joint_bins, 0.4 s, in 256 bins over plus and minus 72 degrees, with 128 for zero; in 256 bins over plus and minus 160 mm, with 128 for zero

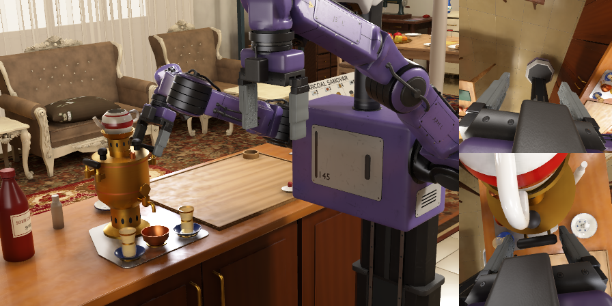R joints 114 7 -99 119 136 -128 -81, 257 -591 1153, 50 2 -87, 4 -100 0, 86. L joints 139 -3 20 23 58 -160 82, 560 170 1409, 0 0 -100, 0 -100 0, 94. Torso joints 824. Base. Camera 1324 869 1684, -66 -69 -29, -72 70 -3

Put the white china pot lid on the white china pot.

137 131 117 126 119 122 131 233 128 128 128 128 128 128 128 255 128 128 128 128
